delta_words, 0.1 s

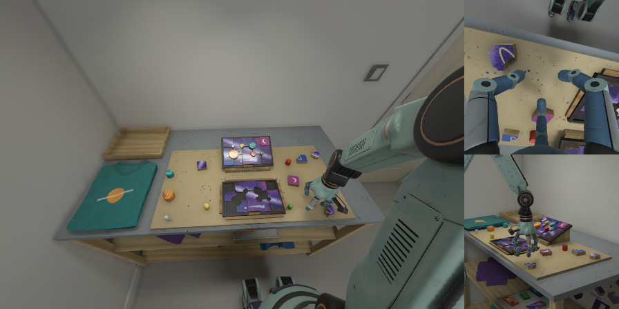R 341 614 295, -1 100 0, -97 -1 26, 62, tips 0 -39 147, 34 20 146, -34 19 146. Base. Camera 678, 0 74 68, 100 0 0

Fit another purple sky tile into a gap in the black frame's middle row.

R right 52 near 7 tipright 1 open 1t500500500i500500500m500501500 B500500500
